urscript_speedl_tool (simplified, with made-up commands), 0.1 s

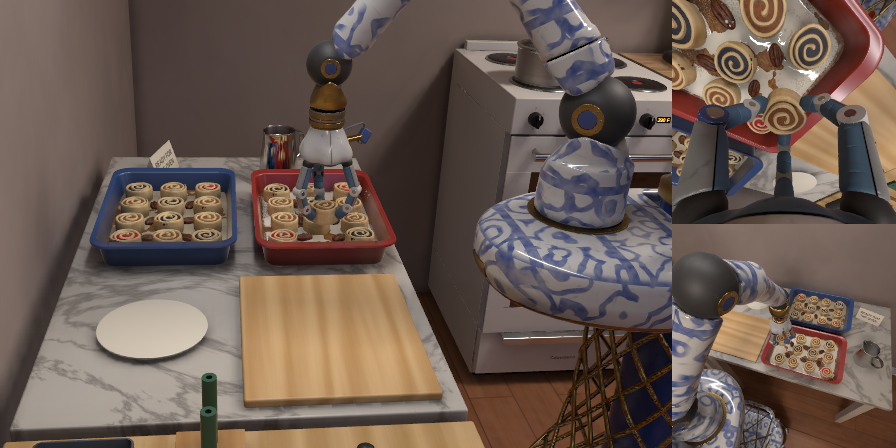R 5 538 1246, 1 100 -1, 21 -1 -98, 41, tips 0 -28 146, 25 14 146, -24 14 146. Base. Camera 631, 2 41 91, 100 -5 0

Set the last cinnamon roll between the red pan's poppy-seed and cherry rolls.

speedl(in_tool([0.006, -0.010, 0.004, 0.00, 0.00, 0.00]), a=5)
rq_move(188)
set_thumb([0.000, 0.000, 0.000])
set_index([0.000, 0.000, 0.000])
set_middle([0.000, 0.000, 0.000])
set_base([0.000, 0.000, 0.00])
